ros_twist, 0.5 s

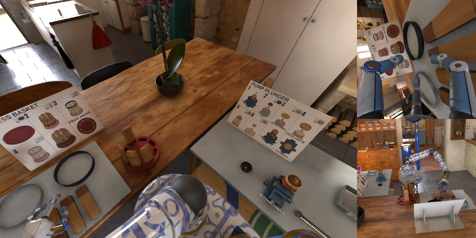R 451 359 881, 76 -43 -49, -10 66 -74, 63, tips 0 -39 146, 35 20 146, -34 20 146. Base. Camera -5 97 1585, 46 -46 -76, -70 -71 0

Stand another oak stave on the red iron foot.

twist: {linear: {x: -0.039, y: 0.163, z: -0.029}, angular: {x: -0.52, y: 0.43, z: 1.06}}
gripper: {position: 0.064}
thumb: {thumb_x: 0.000, thumb_y: 0.000, thumb_z: 0.000}
index: {index_x: 0.000, index_y: 0.000, index_z: 0.000}
middle: {middle_x: 0.000, middle_y: 0.000, middle_z: 0.000}
cmd_vel: {linear: {x: 0.000, y: 0.000}, angular: {z: 0.000}}
